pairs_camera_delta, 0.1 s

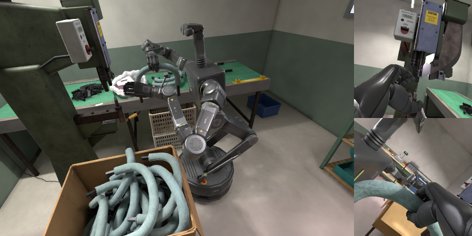R -134 -321 1126, 19 98 8, 24 4 -97, 13, tips 15 32 123, 21 60 125, 4 60 124, -12 62 121, -29 64 110. L -248 -161 929, -73 -1 69, 67 21 71, 52, tips 15 -13 124, 21 -80 125, 4 -81 125, -12 -80 121, -27 -83 110. Base. Camera 1494, -7 -82 -57

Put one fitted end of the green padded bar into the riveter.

R: position x=+2 y=-1 z=+1 rotation rx=-2.0 ry=+0.3 rz=-0.2 grip=-12 thumb thumb_x=+0 thumb_y=+8 thumb_z=-2 index index_x=+0 index_y=-5 index_z=-1 middle middle_x=+0 middle_y=+1 middle_z=+0 ring ring_x=+0 ring_y=+0 ring_z=+0 little little_x=+0 little_y=-2 little_z=-1 | L: position x=+6 y=+29 z=+46 rotation rx=+10.2 ry=+10.3 rz=-1.0 thumb thumb_x=+0 thumb_y=-1 thumb_z=+0 index index_x=+0 index_y=+0 index_z=+0 middle middle_x=+0 middle_y=+0 middle_z=+0 ring ring_x=+0 ring_y=+0 ring_z=+0 little little_x=+0 little_y=+0 little_z=+0 | base forward=+0 left=+0 turn_left=+0.0
